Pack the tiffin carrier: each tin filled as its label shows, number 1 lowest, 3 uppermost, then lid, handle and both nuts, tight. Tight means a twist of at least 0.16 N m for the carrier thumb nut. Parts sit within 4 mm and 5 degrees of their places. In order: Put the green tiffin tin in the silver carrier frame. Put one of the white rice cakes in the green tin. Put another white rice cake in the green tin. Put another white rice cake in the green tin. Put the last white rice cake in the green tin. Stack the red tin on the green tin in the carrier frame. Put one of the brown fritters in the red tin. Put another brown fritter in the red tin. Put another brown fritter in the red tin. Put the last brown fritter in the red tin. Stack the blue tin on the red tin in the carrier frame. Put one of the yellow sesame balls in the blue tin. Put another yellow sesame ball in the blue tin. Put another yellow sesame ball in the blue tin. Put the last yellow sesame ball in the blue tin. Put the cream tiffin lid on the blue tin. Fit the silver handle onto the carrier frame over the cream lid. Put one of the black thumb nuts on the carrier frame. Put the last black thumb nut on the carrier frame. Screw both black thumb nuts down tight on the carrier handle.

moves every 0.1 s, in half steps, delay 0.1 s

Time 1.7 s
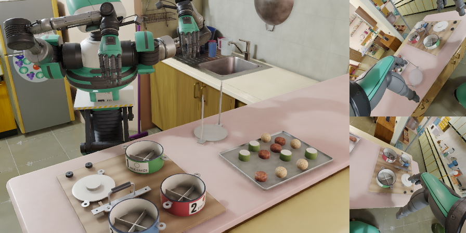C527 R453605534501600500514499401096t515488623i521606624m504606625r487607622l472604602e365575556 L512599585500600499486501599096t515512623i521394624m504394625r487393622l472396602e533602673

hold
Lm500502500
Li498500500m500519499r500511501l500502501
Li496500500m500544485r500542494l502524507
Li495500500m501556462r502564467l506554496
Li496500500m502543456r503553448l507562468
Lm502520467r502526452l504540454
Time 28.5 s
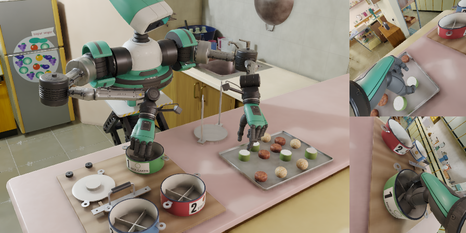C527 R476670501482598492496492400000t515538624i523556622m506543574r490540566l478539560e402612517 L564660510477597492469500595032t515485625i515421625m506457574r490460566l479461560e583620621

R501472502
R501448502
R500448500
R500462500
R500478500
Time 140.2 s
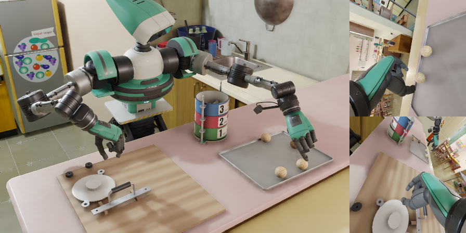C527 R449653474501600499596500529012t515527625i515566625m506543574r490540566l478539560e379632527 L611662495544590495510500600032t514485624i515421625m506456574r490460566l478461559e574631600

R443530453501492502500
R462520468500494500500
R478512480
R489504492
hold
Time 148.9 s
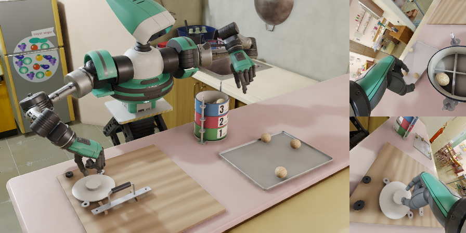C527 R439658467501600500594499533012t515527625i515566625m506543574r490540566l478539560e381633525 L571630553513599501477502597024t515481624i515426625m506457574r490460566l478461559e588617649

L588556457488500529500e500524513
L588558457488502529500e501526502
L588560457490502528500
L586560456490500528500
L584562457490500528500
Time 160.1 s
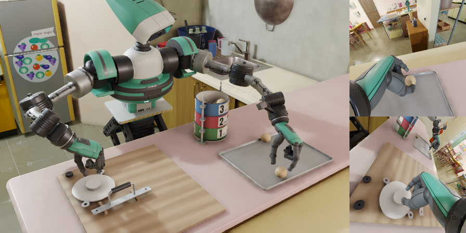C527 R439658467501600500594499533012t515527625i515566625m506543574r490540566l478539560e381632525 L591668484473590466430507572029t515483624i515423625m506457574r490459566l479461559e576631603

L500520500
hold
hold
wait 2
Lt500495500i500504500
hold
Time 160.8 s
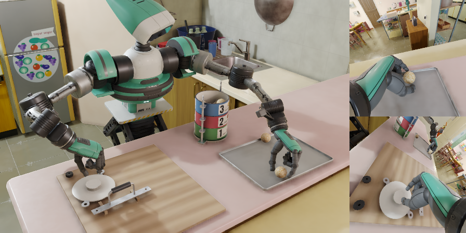C527 R439658466500600500594499533012t515527625i515566625m506543574r490540566l478539560e381632525 L591673484473590465430507571029t515484624i515423625m506457574r490459566l479461559e575633603

Li500504500
Lt500497500i500504500
Lt500497500i500504500
Li500504500
Lt501500500i500501500
Lt500499500i500502500m500500499r500500498l500500499
L498486505t500498500i500503500m500500498l500500498
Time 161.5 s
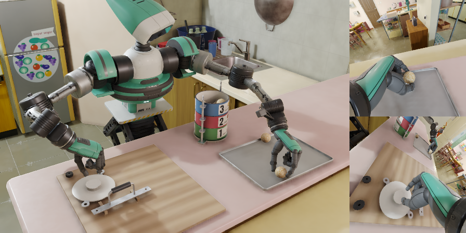C527 R439658466500600500594499533012t515527625i515566625m506543574r490540566l478539560e381632525 L591673484473590465430507572021t515479624i515428625m506457574r490459566l479461559e575633603

L492460511498496501500t500497500m500500497r500500497e515478515
L481440528498488501500
L462440552500476500500t500496499i500503499l500499499
L451444569500470500500
L445448575500468500500m500500499
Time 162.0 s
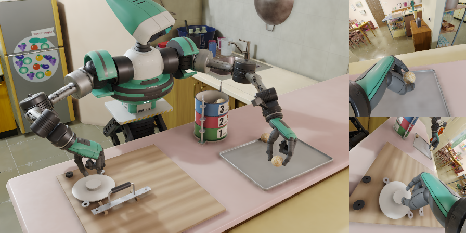C527 R439658466500600500594499533012t515527625i515566625m506543574r490540566l478539560e381633525 L587663490476590463424507565021t515478624i515429626m506457571r490459563l479461557e580628610

L443448576500466500500t500497500
L442450574500466500500e511476528
L443448571501468502500e507472517
L441448572503468501500e502470508
L441450572503468501500
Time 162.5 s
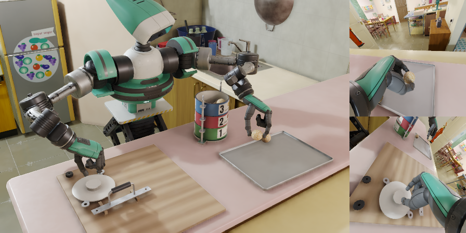C527 R439658466501600500594499533012t515527625i515566625m506543574r490540566l478539560e381633525 L572649509489589456408508539020t515478624i515429625m506457570r490459563l478460557e585622620

L440446571502466499500
L441450572503466501500e492472481
L440446571501468502500e489448483
L440448571502468499500e483426484
Re500498500 L439448572502466499500e473404487
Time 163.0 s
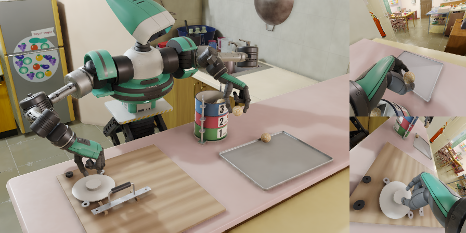C527 R439659466500600500594500533012t515527625i515566625m506543574r490540566l478539560e381633525 L556634531503589455400507507020t515478624i515429625m506457570r490459563l478460557e582609617

L439458569503468501500e462388498
L445478563503470501500e456388508
L458494552502474499500e461414507
L470504537500482500500e469448501
L482508521501488502500e481472499
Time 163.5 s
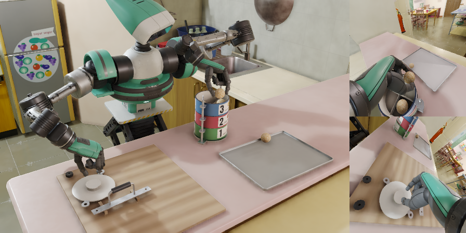C527 R439658467501600500594499533012t515527625i515566625m506543574r490540566l478539560e381633525 L543627546515589457402508482020t515478624i515429625m506457570r490459563l478460557e574588617

L491504509e490486498
hold
hold
hold
hold
L500524500e495490503
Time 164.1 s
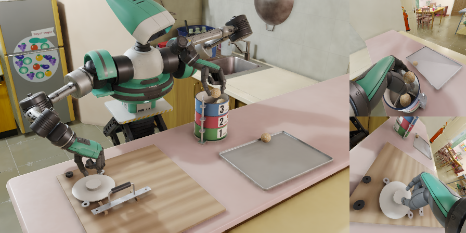C527 R439658467501600500594499533012t515527625i515566625m506543574r490540566l478539560e381633525 L541628549516589458403507477020t515478624i515429625m506457570r490459563l478460557e571584617

L500548500e488482504
L500556500e487482500
L500554500e486486496
L502544499e485484497
L500532500e483482498
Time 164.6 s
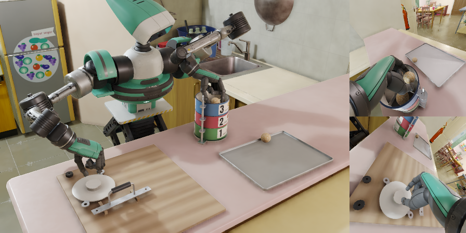C527 R439658467501600500594499533012t515527625i515566625m506543574r490540566l478539560e381633525 L541640549516589458403507477020t515478624i515429625m506457570r490459563l478460557e569581617

L500516500e490488498
hold
hold
hold
hold
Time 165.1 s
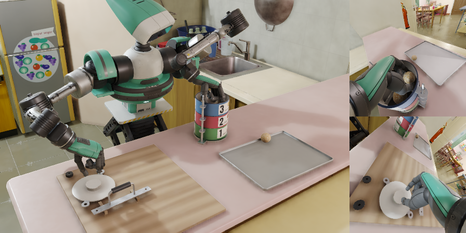C527 R439658467500600500594499533012t515527625i515566625m506543574r490540566l478539560e381633525 L541644548516589458403507477020t515478624i515429625m506457570r490459563l478460557e567578617

hold
Lt500499500i500501500
Lt500501500i500499500
Lt500502500i500498500
Lt500502500i500498500
Lt500502500i500498500
Lt500502500i500499500
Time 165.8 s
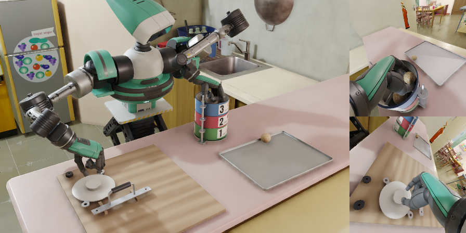C527 R439658466500600500594499533012t515527625i515566625m506543574r490540566l478539560e381633525 L541644548516589458403507477023t515479624i515426625m506457570r490459563l478460557e567578617

Lt500502500
L499494503t500502500
L499468503t499502500
L503440501503500501500
L524426494511502503500t500501500m500500501r500500501l500500501
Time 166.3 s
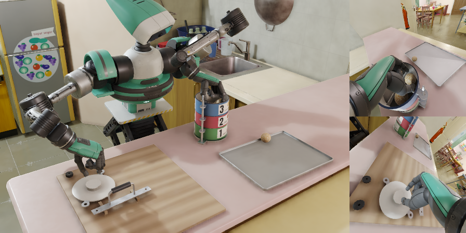C527 R439658466500600500594499533012t515527625i515566625m506543574r490540566l478539560e381633525 L541639548516590459403507477025t515481624i515426625m506457570r490459563l478460557e567578618

L550428487519502506500m500500503r500500502
L569452481527504508500l500500502e511504521
L576484477532504510500m500500503r500500502e509508504
L575514475534504509500
L571534476536506508500l501501501
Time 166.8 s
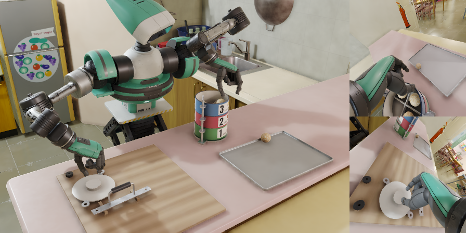C527 R439658467501600500594499533012t515527625i515566625m506543574r490540566l478539560e381633525 L556628545509597479402505481025t515482624i515426625m506457573r490459565l478460559e569578624

L569548477536506508500
L568554479536506508500
L567560482535506506500
L568566486533504507500
L567572489535504506500e497536456
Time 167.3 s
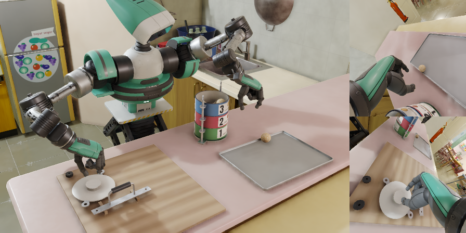C527 R439658466500600500594500533012t515527625i515566625m506543574r490540566l478539560e381633525 L575642540501599513401502488025t515482624i515426625m506457574r490459566l479461559e571585615

L563576491534506504500e493538454
L555572493530506505500e492538455
L546560493525504505500
L534542495517502502500
L521526498512502501500
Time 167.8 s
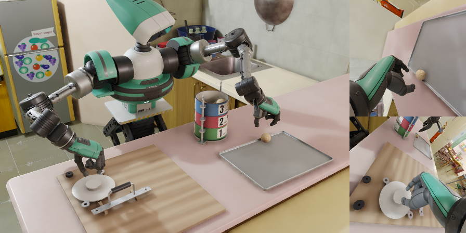C527 R439658466500600500594500533012t515527625i515566625m506543574r490540566l478539560e381633525 L590660539496591541400500492025t515482624i515426625m506457574r490459566l479461559e569596603

L509512500
hold
hold
hold
hold
L500518500t500502500i500497500
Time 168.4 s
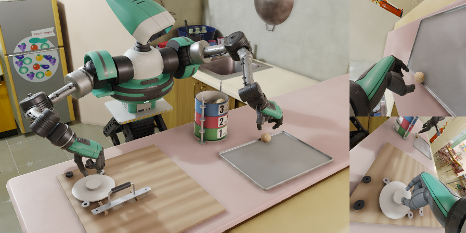C527 R439658467501600500594499533012t515527625i515566625m506543574r490540566l478539560e381633525 L592662539497590544400500493025t515482624i515426625m506457574r490459566l479461559e569598600

L500534500
L500542500
L500538500
L500530500
L500520500
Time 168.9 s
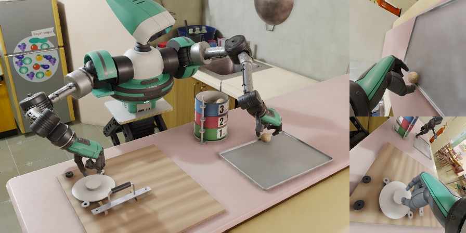C527 R439658466500600500594499533012t515527625i515566625m506543574r490540566l478539560e381633525 L592670539497590544400500493029t515483624i515423625m506457574r490459566l479461559e569602599

L498510501
hold
L500500500
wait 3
Lt500494500i500505500
hold
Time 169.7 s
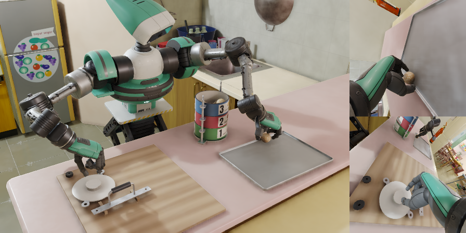C527 R439658466500600500594499533012t515527625i515566625m506543574r490540566l478539560e381633525 L592673539497590544400500493029t515483624i515423625m506457574r490459566l479461559e569604598

Li500505500
Lt500496500i500505500
Lt500496500i500505500
Lt500498500i500502500
L496484502t500498499m500500498r500500498l500500498
L493456504e495472507
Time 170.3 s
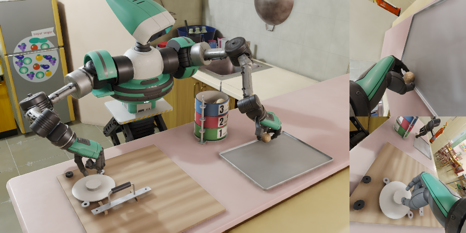C527 R439658466500600500594499533012t515527625i515566625m506543574r490540566l478539560e381633525 L592673539497590544400500493021t515478625i515428626m506457574r490459566l479461559e569604598

L484430509500498500500t500496499i500505499m500500497r500500497
L470416516500496500500l500499499
L459412524500494500500
L454410525500494500500
L452410526503494501500e486452521
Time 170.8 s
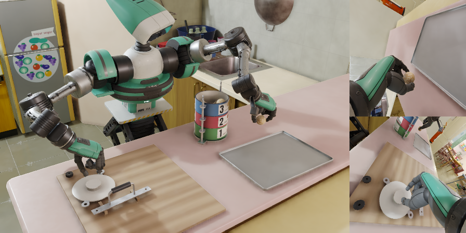C527 R439658467501600500594499533012t515527625i515566625m506543574r490540566l478539560e381632525 L583651543496590543401500489020t515478624i515428625m506457571r490459563l478460557e569592604

L451412526503494501500e474440519
L444418530500492500500e466434521
L433428536500492500500e459432524
L424442541501494502500e455434526
L416456543501494502500e453440527
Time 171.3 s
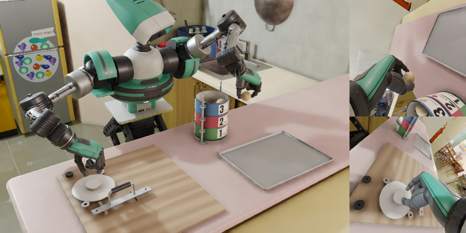C527 R439658466500600500594500533012t515527625i515566625m506543574r490540566l478539560e381633525 L569632551493590543401500484020t515478624i515428625m506457571r490459563l478460557e562579609

L413472545500492500500e458450523
L407488543502492499500e464462517
L412498538e470472512
L420506534501496502500e474482507
L437508527501496502500e481488503
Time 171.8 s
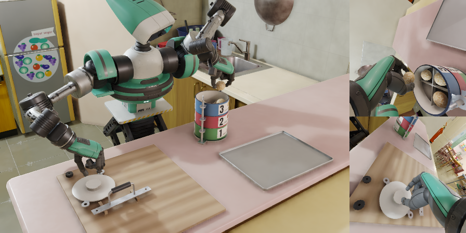C527 R439658467501600500594499533012t515527625i515566625m506543574r490540566l478539560e381633525 L545627562492590543402501479020t515478624i515429625m506457571r490459563l478460557e552566615

L458508518501496502500e487492500
L475504509
L488502504
hold
hold
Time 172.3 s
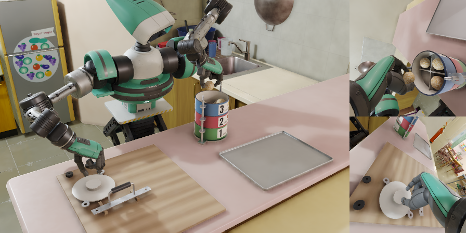C527 R439658466500600500594499533012t515527625i515566625m506543574r490540566l478539560e381633525 L537628566490590543403500477020t515478624i515429625m506457571r490459563l478460557e548564616

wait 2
L500524500
L500550500
L501562502
L501560502
L501548502
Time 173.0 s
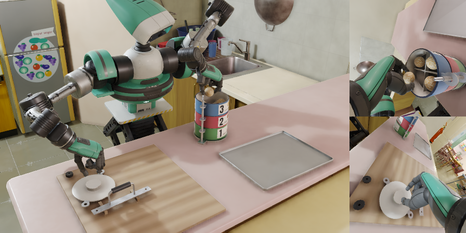C527 R439658466501600500594499533012t515527625i515566625m506543574r490540566l478539560e381633525 L537637566490590543403500477020t515478624i515429625m506457571r490459563l478460557e550566613

L501534502
L499518503
hold
L500500500
hold
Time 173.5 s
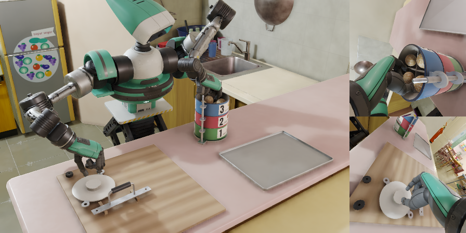C527 R439658467501600500594499533012t515527625i515566625m506543574r490540566l478539560e381633525 L537645566490590543403500477020t514478624i514429625m506457571r490459563l478460557e551568611

hold
hold
hold
hold
Lt500498500i500502500
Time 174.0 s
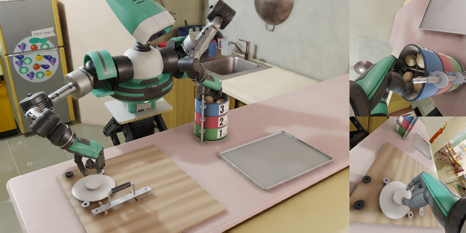C527 R439658467501600500594499533012t515527625i515566625m506543574r490540566l478539560e381633525 L537645566490590543403500477020t514478624i514428626m506457570r490459563l478460557e551568611

Lt500499500i500500501
Lt500501500i500499500
Lt500502500i500498500
Lt500503500i500498499
hold
Li500497500
Lt501502500
L500482500
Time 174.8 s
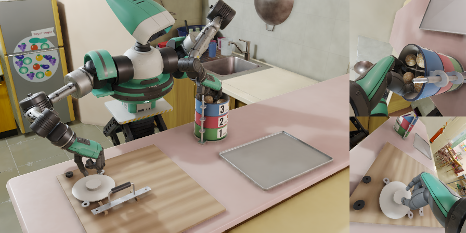C527 R439658467501600500594499533012t515527625i515566625m506543574r490540566l478539560e381633525 L537645566490590543403500477022t514480624i514428625m506457570r490459563l478460557e551568611

L500452500i500497500e492484518
L506434499498506501500m500500501r500500501l500500501e494480531
L516434500496520500500m500500502r500500502e504482541
L525450500492532502500i500501500m500500503e516488546
L530466500491536500500r500500502l500500501
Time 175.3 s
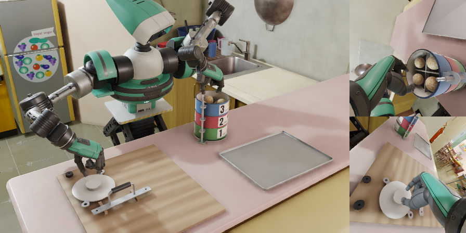C527 R439658466501600500594499533012t515527625i515566625m506543574r490540566l478539560e381633525 L539633566493591542401499483026t515481624i514425625m506457571r490460564l478460558e550565616

L532478501491536500500i501501500
L530480500491536500500m500499501
L530480500491536500500r500500501l501501501
L530480500489536501500e543520547
L530484502490538503500e551532548
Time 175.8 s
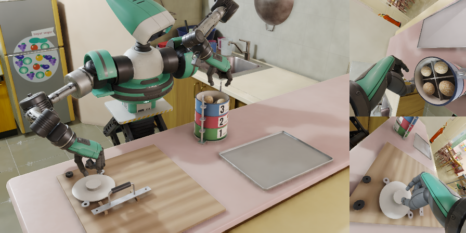C527 R439658466501600500594499533012t515527625i515566625m506543574r490540566l478539560e381633525 L548626565505594534402499517026t515481624i515425625m506456574r490460565l478460559e558565629

L532486505492538502500e549536549
L533488507492536502500e552546547
L532490508491536505500e550550550
L532496510491536505500e547556554
L532500512491536505500e545564553
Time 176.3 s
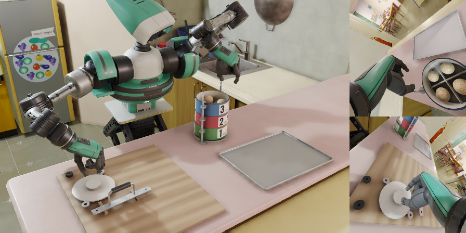C527 R439658466501600500594499533012t515527625i515566625m506543574r490540566l478539560e381633525 L557622566512597521415499553026t515481624i515425625m506456574r490460566l479461559e574579645

L533500514494536506500e538566554
L534500513495538507500e533570553
L534500513495536507500e528572553
L534502513495536507500e521568552
L535500515495536507500e515568549
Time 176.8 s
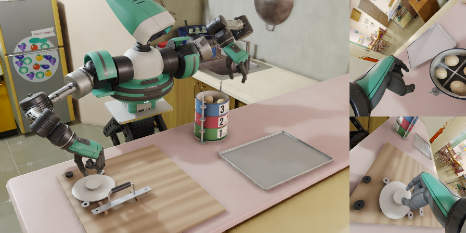C527 R439658467501600500594499533012t515527625i515566625m506543574r490540566l478539560e381633525 L567623569512599511438499579026t515481624i515425625m506456574r490460566l479461559e582597659

L535498515496536509500
L535500515496538509500
L534498513496538509500
L535498515498536510500
L537498514498536510500
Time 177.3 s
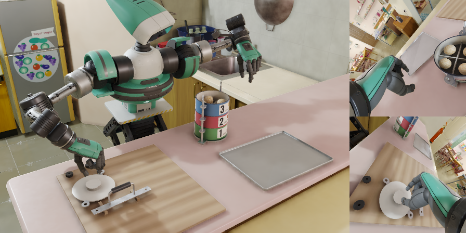C527 R439658467501600500594499533012t515527625i515566625m506543574r490540566l478539560e381633525 L575622572508600504465499594026t515481624i515425625m506456574r490460566l479461559e583609668

L534498513496534509500
L529498512497530506500
L521498509498524505500
L514500504499516503500
L505500502499508503500
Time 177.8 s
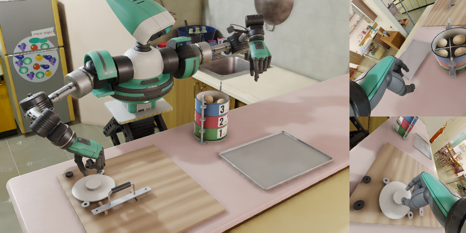C527 R439658467501600500594499533012t515527625i515566625m506543574r490540566l478539560e381633525 L583622575501600500494500600026t515481624i515425625m506456574r490460566l479461559e582614673

L503498501
L501498502500500500500
hold
hold
hold
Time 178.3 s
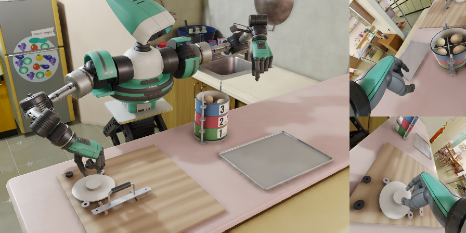C527 R439658467500600500594500533012t515527625i515566625m506543574r490540566l478539560e381633525 L584622576500600500497500600026t515481624i515425625m506456574r490460566l479461559e582615673

Li500498501m500500501
Lt500507502i501490502m499499512
Lt500518502i504481502m498489533
Lt500526499i507474499m499459547
Lt501524497m500445539
Li505488497m502449519
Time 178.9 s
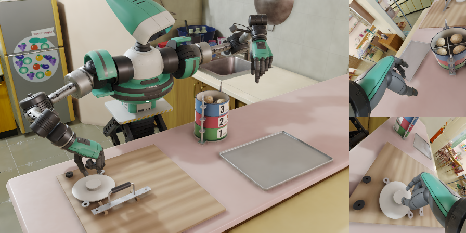C527 R439658467500600500594499533012t515527625i515566625m506543574r490540566l478539560e381633525 L584622576500600500497500600068t515501625i520402627m504435616r490460566l479461559e582615673

Lm502471503
Lm501488499
hold
Rt500499500i500502501
Rt499492502i500511503m500501510
Rt499478502i502523502m499510530
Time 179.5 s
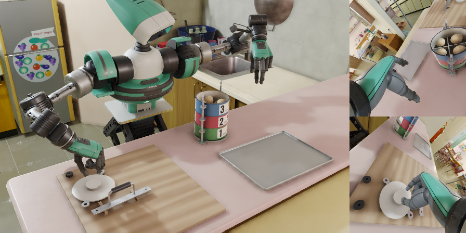C527 R439658467500600500594499533013t515527625i515566625m506543574r490540566l478539560e381633525 L584622576500600500497500600096t515512623i523398625m506394625r490460566l479461559e582615673

Rt500467499i506531499m498538547
Rt501469497i506528497m498552541
Ri506518497m501545522
Rt500490498i504508498m502529504
Rm502516499
